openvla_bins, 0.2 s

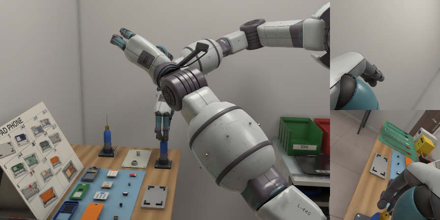R -2 97 1533, -1 96 27, -27 26 -93, 21, tips 21 37 153, 34 79 155, 9 79 155. L -53 -175 1060, -1 -27 96, 90 42 13, 119, tips 21 14 152, 30 -130 154, 6 -130 154. Base. Camera 630, 2 -96 -27

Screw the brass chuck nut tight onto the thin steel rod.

128 128 128 128 57 108 45 128 128 128 128 128 128 128 128 128 128 128 128 128 128 128 255 128 128 128 128 128 128 128 128 128 128 128 128
